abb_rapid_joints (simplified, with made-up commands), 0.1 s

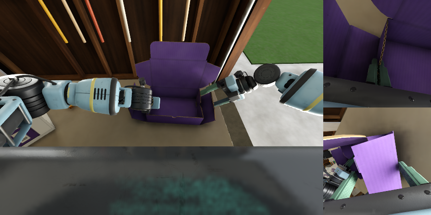R joints 77 61 -76 100 115 -54 28, 469 -216 957, 7 71 -70, -6 -69 -72, 98. L joints 89 24 -101 107 40 -75 89, 486 59 889, 51 -4 -86, -8 -100 -1, 3. Torso joints 489. Base. Head 0 56. Camera 121 -1 1400, 56 0 -83, 0 -100 0
T_ROB_R: MoveAbsJ [76.7,60.6,-75.5,99.5,114.7,-54.3,28.1], v10, fine, tool0;
T_ROB_R: g_MoveTo 97.8;
T_ROB_L: MoveAbsJ [89.3,24.3,-101.5,106.8,39.6,-75.0,88.9], v10, fine, tool0;
T_ROB_L: g_MoveTo 2.8;
Set_torso [488.7];
Set_base [0.0,0.0,0.0];
Set_head [-0.1,56.0];

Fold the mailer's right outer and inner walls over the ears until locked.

T_ROB_R: MoveAbsJ [79.2,58.0,-77.0,101.1,114.0,-52.2,32.2], v200, fine, tool0;
T_ROB_R: g_MoveTo 97.5;
T_ROB_L: MoveAbsJ [89.0,23.9,-101.9,106.1,39.2,-75.2,89.0], v80, fine, tool0;
T_ROB_L: g_MoveTo 0.0;
Set_torso [487.8];
Set_base [0.0,0.2,0.0];
Set_head [0.0,56.0];
